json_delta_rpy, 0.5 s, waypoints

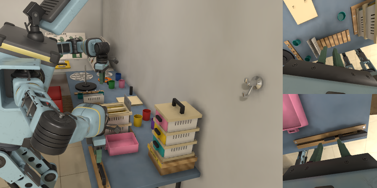R 295 -329 70, 0 0 -100, 0 -100 0, 48. L 424 195 212, 1 0 -100, -54 -84 0, 20. Base. Camera 144 -1156 738, 34 85 -40, 94 -35 6

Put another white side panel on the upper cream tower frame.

{"right": {"position": {"x": -0.2, "y": -0.1, "z": -0.7}, "rotation": {"roll": 0.0, "pitch": 0.1, "yaw": 0.0}}, "left": {"position": {"x": -22.3, "y": 64.5, "z": -16.1}, "rotation": {"roll": 0.3, "pitch": 0.2, "yaw": 20.0}}}
